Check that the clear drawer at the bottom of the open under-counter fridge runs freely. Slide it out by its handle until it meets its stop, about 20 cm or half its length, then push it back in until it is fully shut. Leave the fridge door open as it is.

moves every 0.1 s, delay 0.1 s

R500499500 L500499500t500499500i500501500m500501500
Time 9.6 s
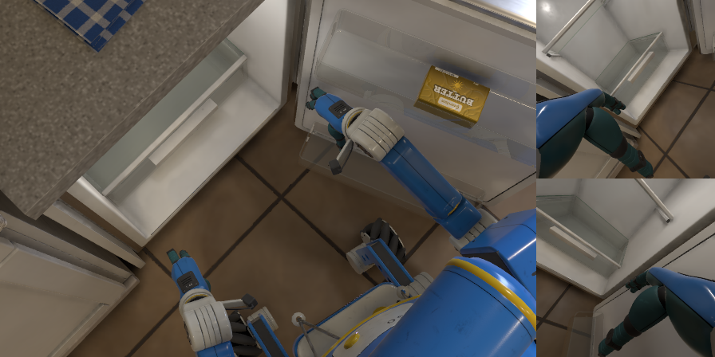C576 R534832359500600500446500584096t515488623i521606624m504606625e607824298 L467843281500600500554500416096t515512623i521394624m504394625e498822184

L501500502499502502500t500495501i500503501m500502500
L503502506496506505500t500483504i500511503m500507501
L506506514491513511500t500495501i500505501m500505500
L509511524486521517500t500498500i500504500m500505500
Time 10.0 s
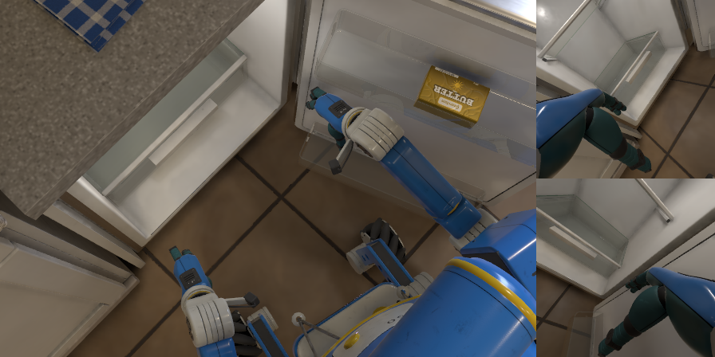C576 R534832359500600500446500584096t515488623i521606624m504606625e607824298 L468844282496600496550499413088t515503625i521401626m504398626e497822185

L513516534481528523500t500501499i500501499m500504500
L515522543477534528500t500499499i500502499m500504500
L515525548476537530500t500497500i500504500m500505500
L513526549475538530500t500496500i500504500m500505500
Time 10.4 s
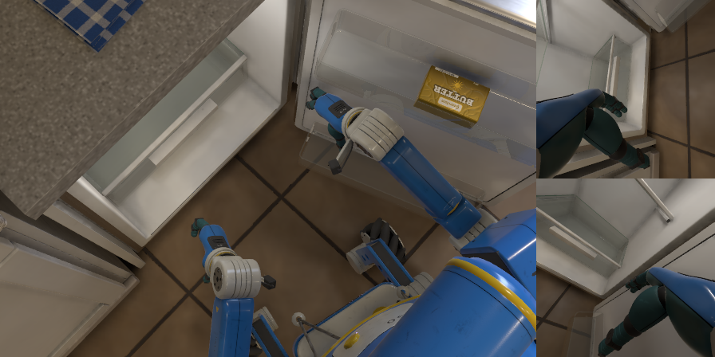C576 R534832359500600500446500584096t515488623i521606624m504606625e607824298 L471852296458588479514483402083t515502625i521404625m504403626e484823201

L510526549475537530500t500496500i500505500m500504500
L507526548476537530500t500495500i500505500m500506500
L503526548475538530500t500499500i500501500m500501500
L498526547475538530500t500489500i500507500m500504499
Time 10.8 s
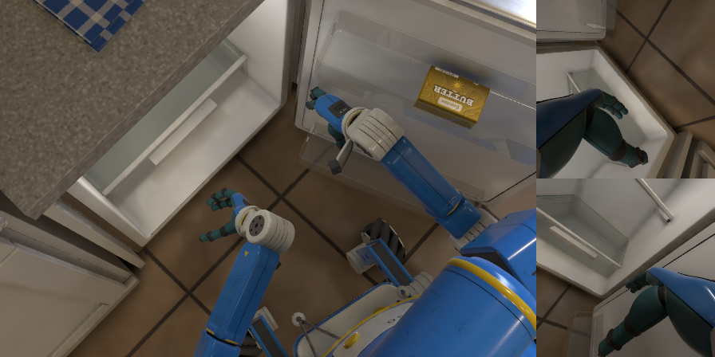C576 R534832359500600500446500584096t515488623i521606624m504606625e607824298 L473861316417554486480448417072t515497625i521410625m504409626e475820227

L492525547475538530500t500496500i500506500m500506500
L486523545475538530500t500493500i500505500m500507500
L481519540475537529500t500493500i500506500m500505500
L477517536475538530500t500497500m500505500
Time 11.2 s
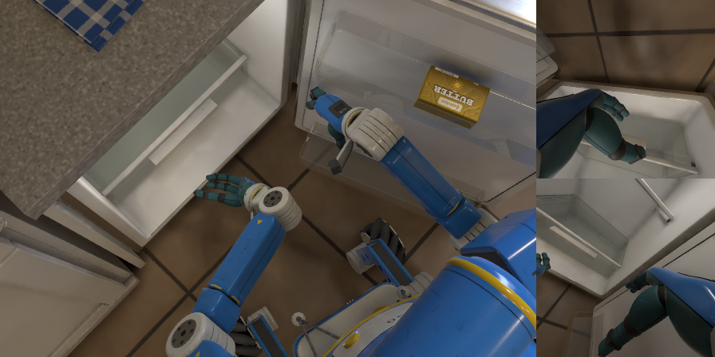C576 R534832359500600500446500584096t515488623i521606624m504606625e607824298 L469870336404515523476414455060t515491625i521416626m504415625e474813248

L476512529477534527500t500498500i500505500m500505500
L477508523481528522500t500498500i500505500m500505500
L482504516486520515500m500505500
L488502509491514510500t500497500
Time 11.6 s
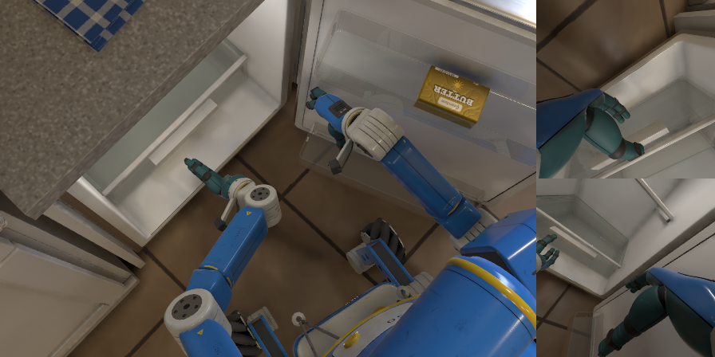C576 R534832359500600500446500584096t515488623i521606624m504606625e607824298 L460874349421495561498401490050t515487625i521422626m504421625e473806258

L494500504495508505500t500496499i500504499
L497499501498503502500t501483497i500511498m500506499
Lt500499500i500501500m500501500
L500499500t500502500i500496501m500499500
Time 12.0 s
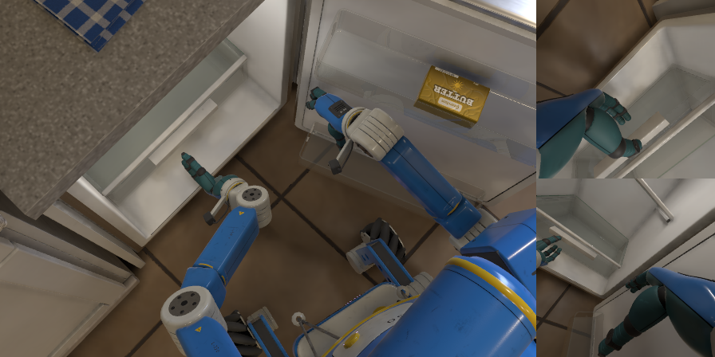C576 R534832359500600500446500584096t515488623i521606624m504606625e607824298 L458875351427494569504400496034t516477623i521430624m504426625e471805259

Lt499507501
hold
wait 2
L500497499
hold
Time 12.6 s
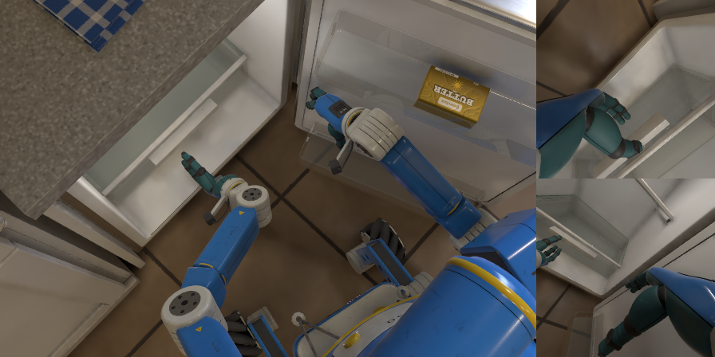C576 R534832359500600500446500584096t515488623i521606624m504606625e607824298 L458875351427495569504400496044t515483624i521424626m504424625e472805259

hold
hold
L494499507
L487500514
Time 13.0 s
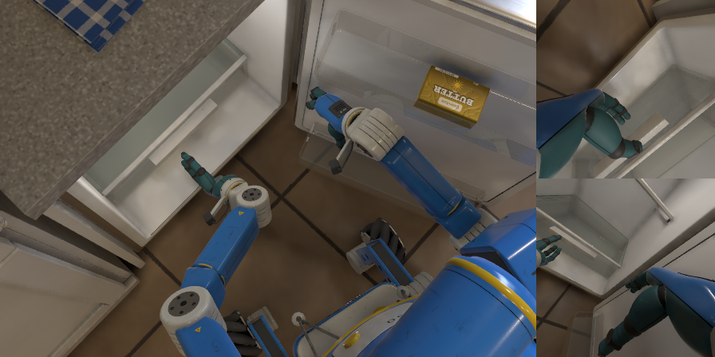C576 R534832359500600500446500584096t515488623i521606624m504606625e607824298 L458875351427495568504400496044t515483624i521424626m504424625e471804259

L482499519
L483500517t500494500i500506500m500505500
L486499513
L491499508i500506500
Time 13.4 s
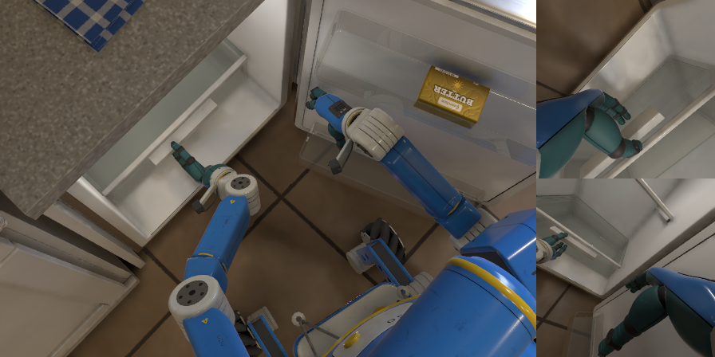C576 R534832359500600500446500584096t515488623i521606624m504606625e607824298 L451875358427494568504400496039t515480624i521426626m504426625e475803264

Lt500495500i500506500m500505500
L499498502t500496500i500506500m500505500
Lt500496500i500506500
Lt500496500i500506500m500505500
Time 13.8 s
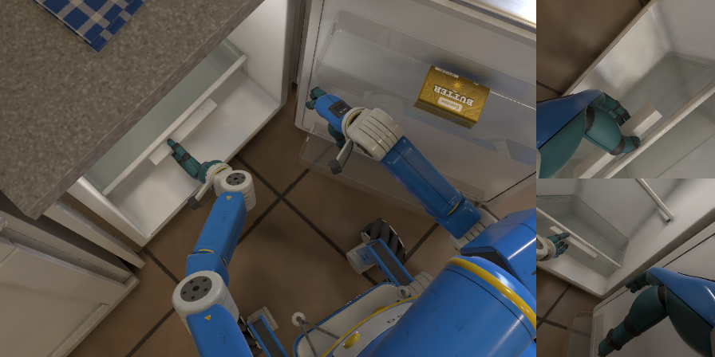C576 R534832359500600500446500584096t515488623i521606624m504606625e607824298 L449875360427495568504400496026t515474624i521434626m504432625e477802266

Lt500496500i500506500m500505500
L499498500t499500500i500506500m500505500
Lt500501500i500507500m500505500
L499499500i500507500m500505500
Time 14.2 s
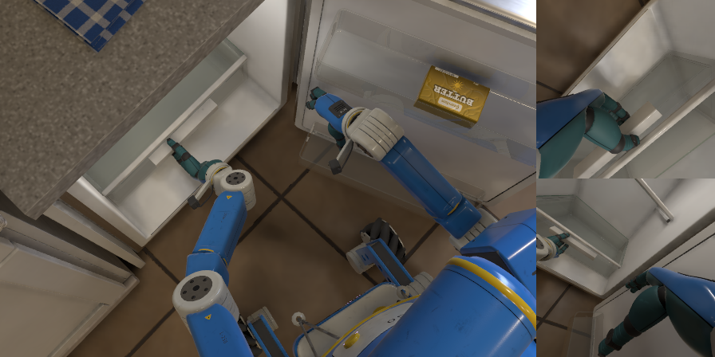C576 R534832359500600500446500584096t515488623i521606624m504606625e607824298 L449875360427495568504400496018t515473625i521441626m504438625e477802266

Li500507500m500505500
Li500502499m500505500
Li500501499m500505500
Li500503498m500505500
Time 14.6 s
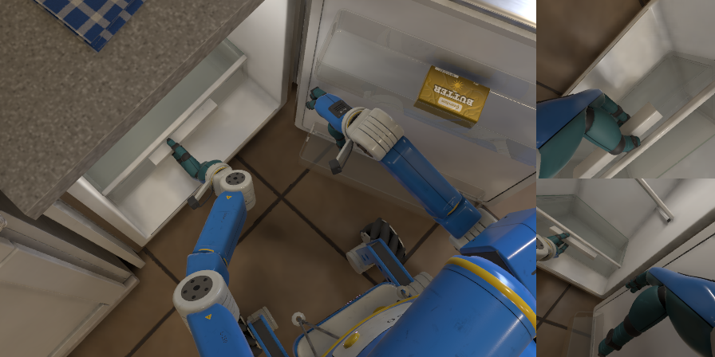C576 R534832359500600500446500584096t515488623i521606624m504606625e607824298 L449876360427495568504400496017t515475625i521442628m504444625e477802266

Li500503498m500505500
Lt501489498i499514496m500501499
Lt502476493i498523492m500504497
L499494501t504465487i497530487m500507495
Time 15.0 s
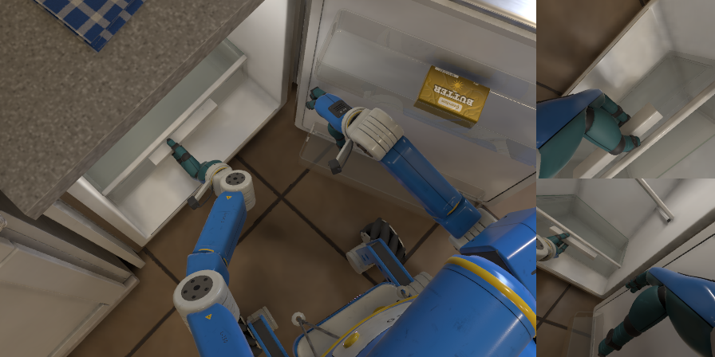C576 R534832359500600500446500584096t515488623i521606624m504606625e607824298 L449876360427495568504400496013t515474625i521444627m505448625e477802266

Lt504463484i498531485m500508495
Lt505464485m500505497
Lt504464485
Li497529486m501503498
hold
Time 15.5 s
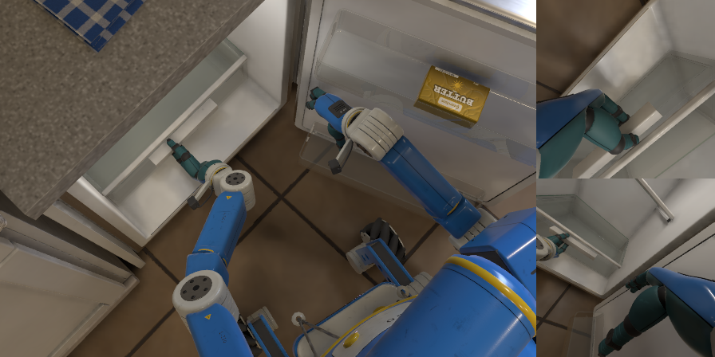C576 R534832359500600500446500584096t515488623i521606624m504606625e607824298 L449875360427494568504400495008t515472624i521445627m504452622e477802266

L500495500
L502495498
L506495494
L512496488
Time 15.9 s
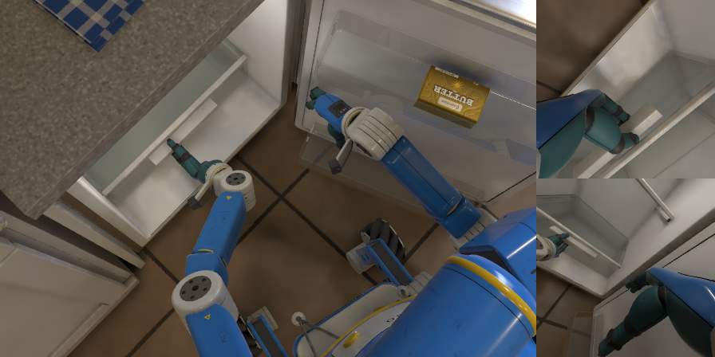C576 R534832359500600500446500584096t515488623i521606624m504606625e607824298 L449875360427494568504400495008t515471624i522444627m505451622e476802265

L520496481
L527496474
L533497468
L538497464
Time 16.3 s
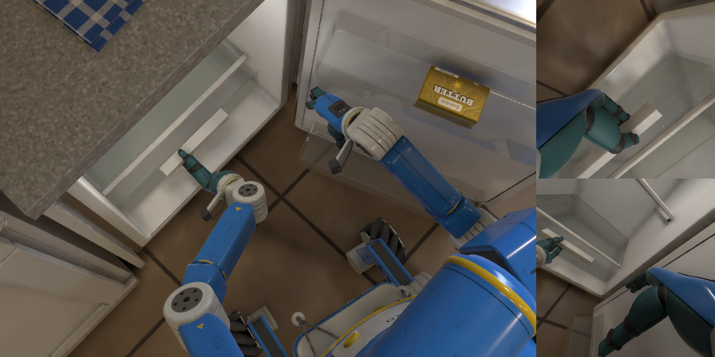C576 R534832359500600500446500584096t515488623i521606624m504606625e607824298 L457875352427494568504400495008t515470624i522444627m505451622e473804261

L540497462e494509481
L541497461
L540497462
L536497466
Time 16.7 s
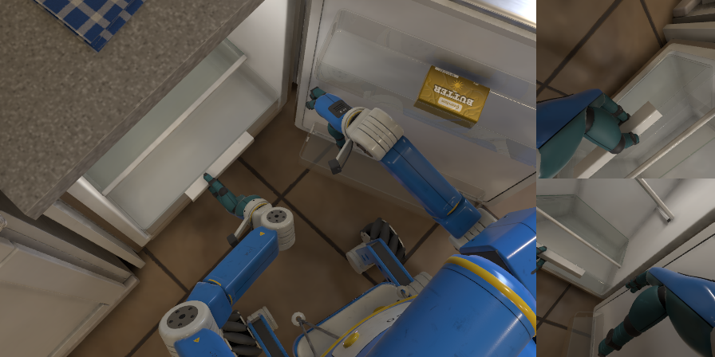C576 R534832359500600500446500584096t515488623i521606624m504606625e607824298 L472875338427494568504400495008t515471624i522444627m505451622e470808253

L530497472
L523497478
L518497483
L513497488
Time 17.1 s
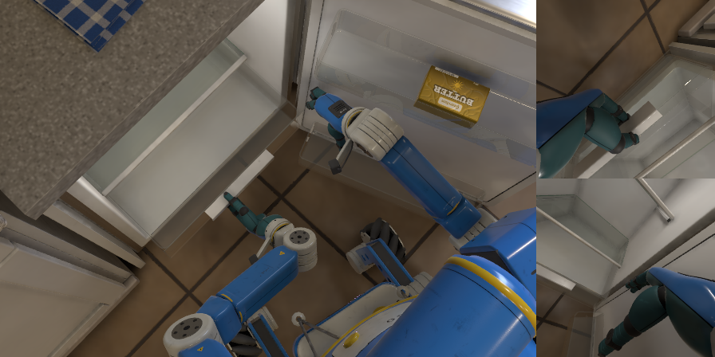C576 R534832359500600500446500584096t515488623i521606624m504606625e607824298 L483875328427494568504400495008t515471624i522444627m505451622e472812247

L510497491
L508497493
L506497494
hold
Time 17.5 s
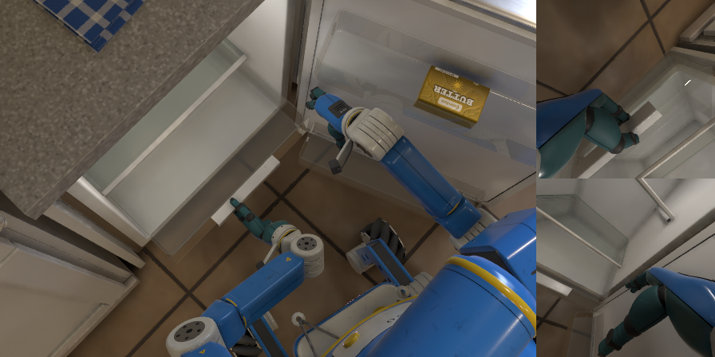C576 R534832359500600500446500584096t515488623i521606624m504606625e607824298 L486875326427493568504400495008t515470624i522444627m505451622e473813246

hold
L502497499
L498497502
L490497510
L480497519
L470497528
L464496534
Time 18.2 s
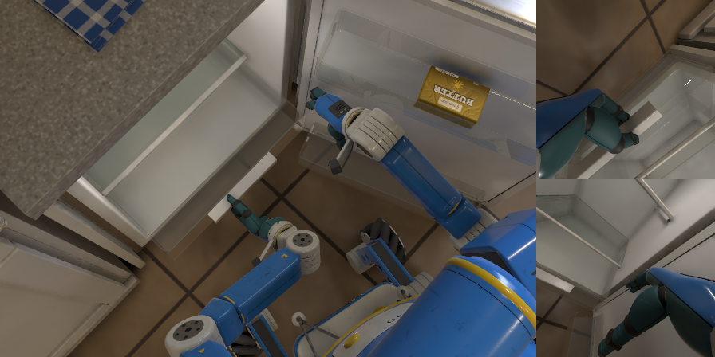C576 R534832359500600500446500584096t515488623i521606624m504606625e607824298 L482875329427494568504400495008t515471624i522444627m505451622e472812247

L459496538
L457496541
L458496540
L460496538
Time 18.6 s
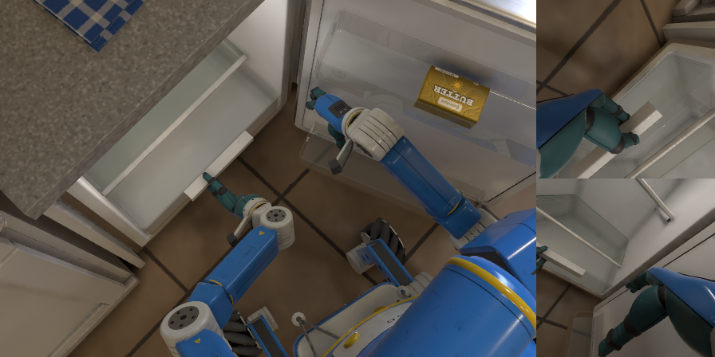C576 R534832359500600500446500584096t515488623i521606624m504606625e607824298 L468875342427494568504400495008t516471624i522444627m505451622e471808254

L466496532
L472496526
L479496519
L484496514
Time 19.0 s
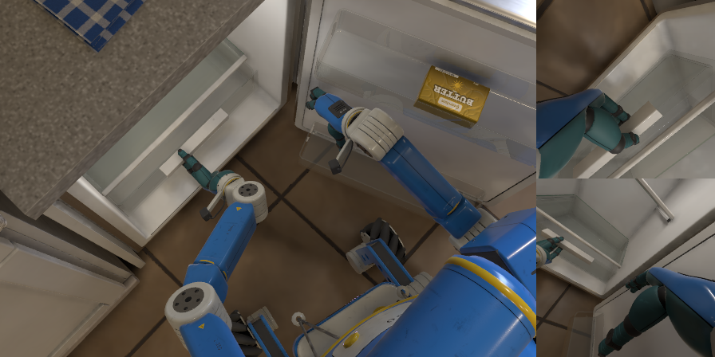C576 R534832359500600500446500584096t515488623i521606624m504606625e607824298 L454875355427494568504400495008t516471624i522444627m505451622e474804261

L489496510
L491496508
L493496506
L494496505
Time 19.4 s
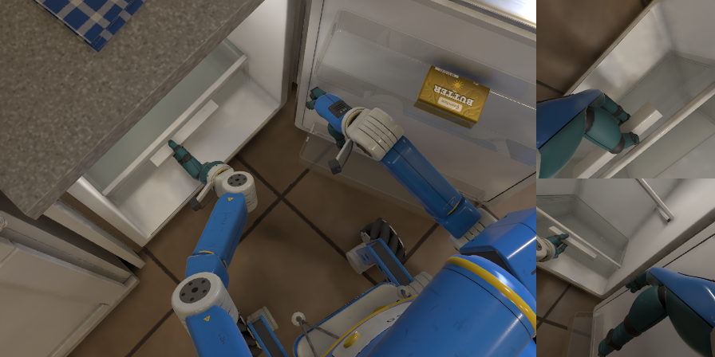C576 R534832359500600500446500584096t515488623i521606624m504606625e607824298 L450875360427494568504400495008t516471624i522444627m505451622e477803265

L495496505
L493495506
hold
hold
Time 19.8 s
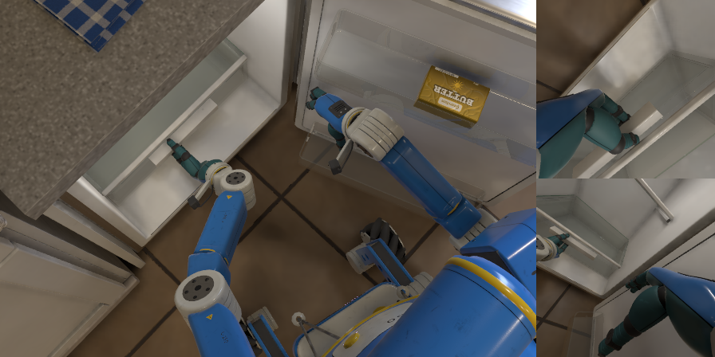C576 R534832359500600500446500584096t515488623i521606624m504606625e607824298 L449875360427494568503400496008t516472624i522446627m505452622e478802266

L494495505t502473491i497522491
L495495504t501490498i499508498m500501500
L497495503t500501500i500499500m500499500
L499495502t500503499i501496500m500496500
L499496501t500504499i500495500m500495500
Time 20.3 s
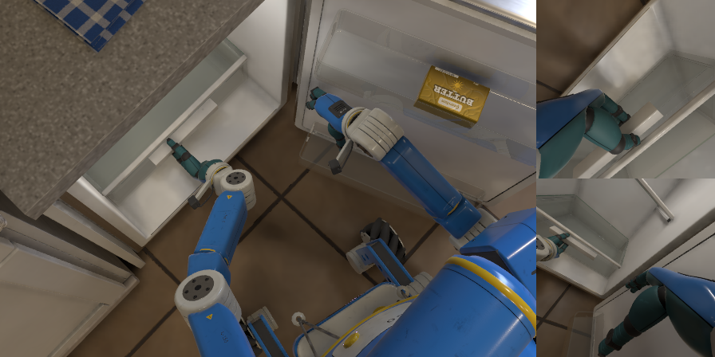C576 R534832359500600500446500584096t515488623i521606624m504606625e607824298 L449875360427494568504400496011t516474625i522444627m505451622e478802266

L499496500t499514499i501480498m500479502
Li500474497m500471502
Lt500507500i500473496m499478502
L500501499t500500501i498479496
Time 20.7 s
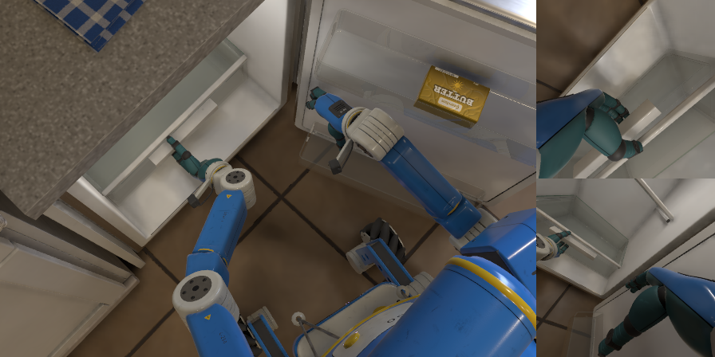C576 R534832359500600500446500584096t515488623i521606624m504606625e607824298 L449874361427494568504400496043t515485624i523427624m505427624e477802266

Li497487498m499498501
Li498501501
L501500498t500499500i500509504m500497502
L502500497i501511504m500497502
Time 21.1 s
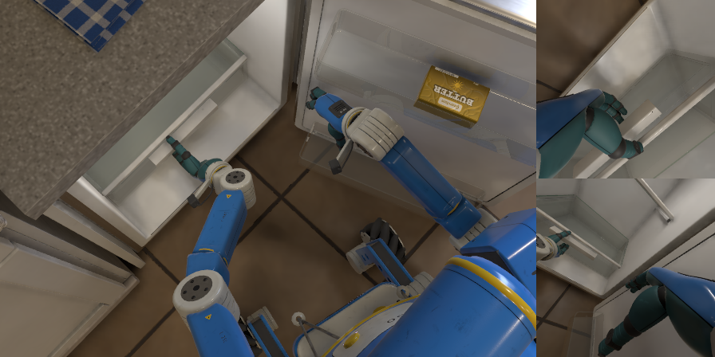C576 R534832359500600500446500584096t515488623i521606624m504606625e607824298 L449874361427494569504400496050t515484625i520413623m504424625e477802266

L504499494i501507502
L510499490
L516499485m500501500
L522499479i500501500m500501499e489504487
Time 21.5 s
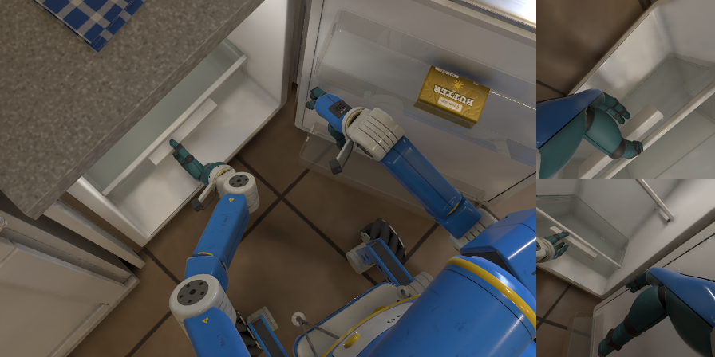C576 R534832359500600500446500584096t515488623i521606624m504606625e607824298 L452875358427495569504400496047t515484625i521422626m504421626e475803264

L527497474
L531492470
L533487468
L533481469
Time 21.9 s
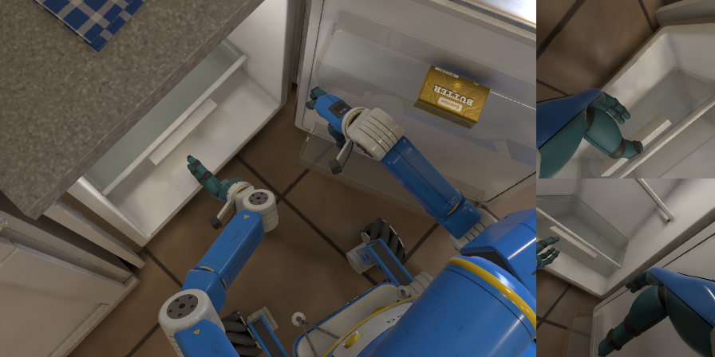C576 R534832359500600500446500584096t515488623i521606624m504606625e607824298 L463873347427495569504400497046t515484625i521423626m504422625e470805258

L529479472
L522480479
L513485487
L506491494
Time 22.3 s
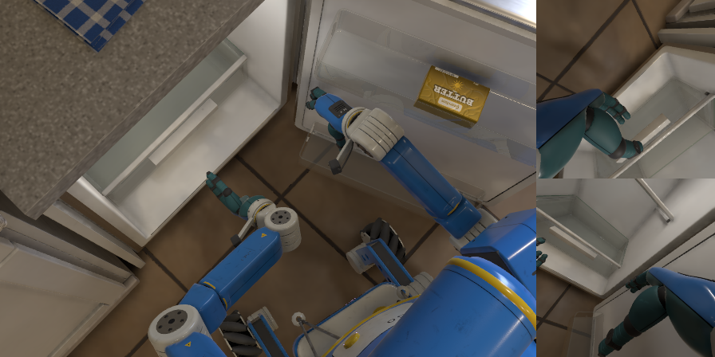C576 R534832359500600500446500584096t515488623i521606624m504606625e607824298 L474866338427495569504400497046t515484625i521423626m504422625e466806251

hold
hold
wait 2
L501499500
L501501499
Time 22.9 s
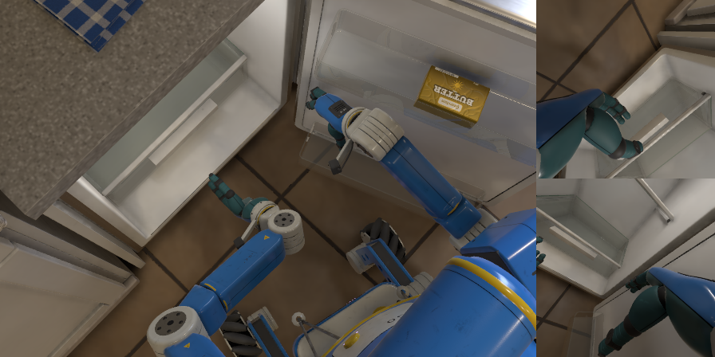C576 R534832359500600500446500584096t515488623i521606624m504606625e607824298 L475865337427495569504400496046t515484625i521423626m504422625e466807250

hold
hold
hold
hold
